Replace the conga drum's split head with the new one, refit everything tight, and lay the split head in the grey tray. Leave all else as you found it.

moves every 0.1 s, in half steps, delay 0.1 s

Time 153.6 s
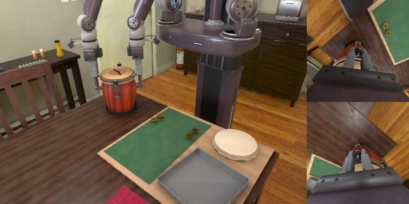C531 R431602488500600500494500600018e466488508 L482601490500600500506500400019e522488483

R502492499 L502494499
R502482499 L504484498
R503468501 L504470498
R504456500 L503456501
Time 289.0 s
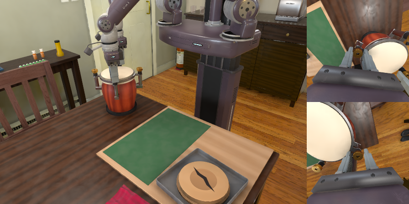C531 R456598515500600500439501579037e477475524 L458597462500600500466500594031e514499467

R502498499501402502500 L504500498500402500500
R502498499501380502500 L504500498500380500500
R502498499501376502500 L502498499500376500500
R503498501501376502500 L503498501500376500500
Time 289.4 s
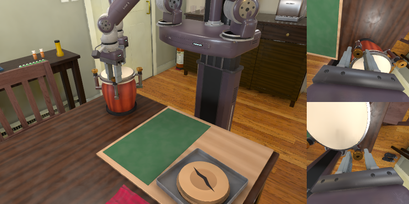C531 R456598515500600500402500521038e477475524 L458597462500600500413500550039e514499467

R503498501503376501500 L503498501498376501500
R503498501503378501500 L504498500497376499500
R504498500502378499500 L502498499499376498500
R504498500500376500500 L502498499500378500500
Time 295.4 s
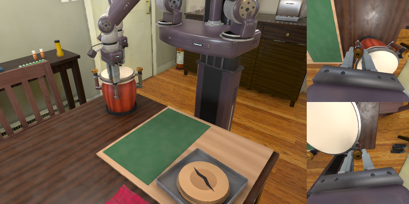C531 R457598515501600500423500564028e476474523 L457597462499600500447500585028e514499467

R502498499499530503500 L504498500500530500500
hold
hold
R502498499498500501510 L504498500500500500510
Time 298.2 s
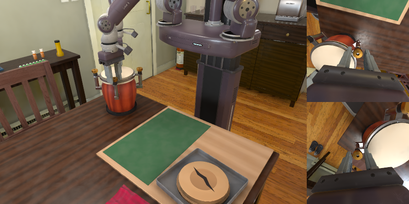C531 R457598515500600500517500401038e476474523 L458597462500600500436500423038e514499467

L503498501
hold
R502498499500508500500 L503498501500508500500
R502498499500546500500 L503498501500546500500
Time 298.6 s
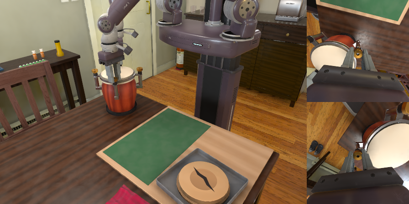C531 R457598515500600500517500401026e477474523 L458597462500600500435500424026e514499467

R502498499498586501500 L503498501500586500500
R502498499497608499500 L503498501500608500500
R502498499497612499500 L503498501501612502500
R502498499497612499500 L503498501503612501500
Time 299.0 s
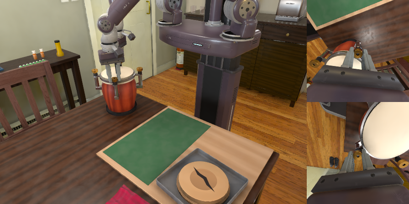C531 R457598515500600501467500406026e477474523 L458597462500600500406500465026e514499467

R502498499498610501500 L503498501502610499500
R502498499498600501500 L504498500500600500500
R500498500498584501500 L507498501500584500500
R499498498496552502500 L509500500502552499500
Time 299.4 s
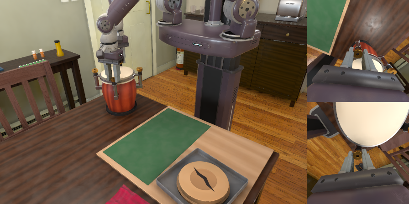C531 R457599516501600501409501459028e477474523 L457597462499600500410499544029e513500467

R498498496499522503500
hold
hold
R500498496499504503500
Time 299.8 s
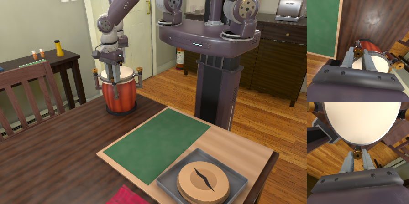C531 R457599516501600501404501473028e476474523 L457597462499600500418499557028e513500467

hold
L508500499499502498500
hold
hold
R500498496499502503532 L508500499499502498532
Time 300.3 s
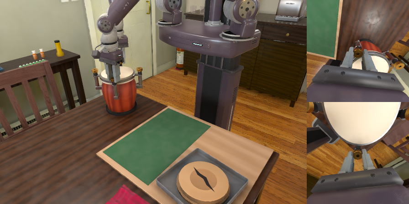C531 R457599516501600501404501473028e477474523 L457597462499600500418499557028e514499467

hold
hold
hold
L503496501
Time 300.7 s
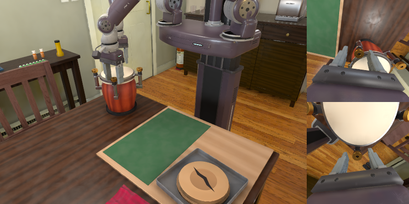C531 R457599515500600500403500474060e477474523 L458597462500600500418500558060e514500467

R503492501 L503492501
R503486501 L503486501
R503476501 L502476499
R503466501 L506466499
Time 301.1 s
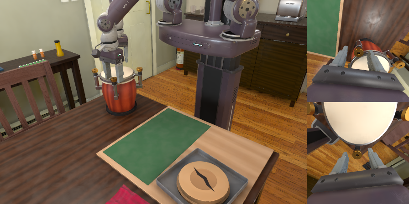C531 R457597515499600500403500474060e477473524 L457596462500600500418500558060e514499467

R504448498 L518450501
R504434500 L532438503
R504424500 L554426504
R504420500 L574424504
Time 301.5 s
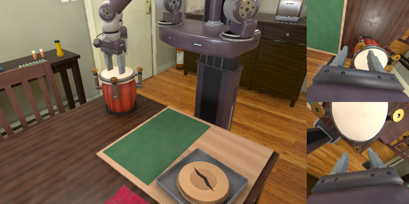C531 R457586515499600500403499474060e485467527 L462585462500600500418500558060e518491467

R504424500 L583428504
R502432499 L581436505
R502452499 L565454504
R502472499 L545474502
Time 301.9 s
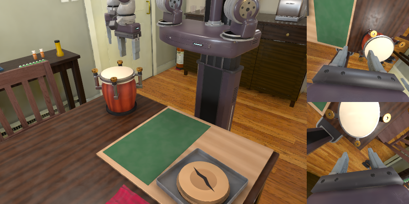C531 R457571515499600500403499474060e496459532 L477571463499600500418499558060e532475468

R502488499499500498500 L525488502
hold
hold
hold
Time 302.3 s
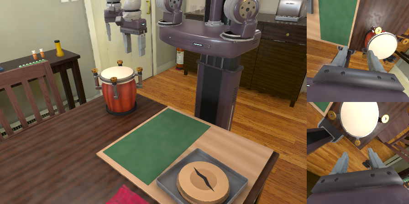C531 R457569515500600500403500474060e498458533 L482569464500600500418500558060e537471469

R503498501
hold
hold
hold
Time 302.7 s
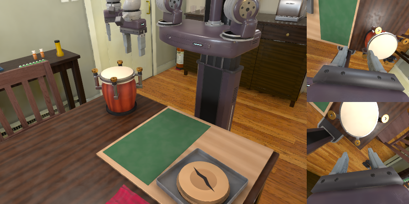C531 R457569515500600500403500474060e498458533 L482569464500600500418500558060e537471469

hold
hold
hold
hold
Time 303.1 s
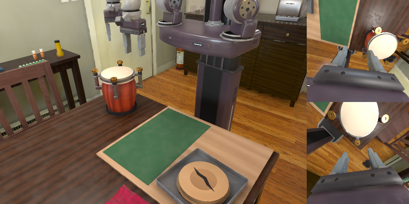C531 R457569515500600500403500474060e498458533 L482569464500600500418500558060e537471469

done
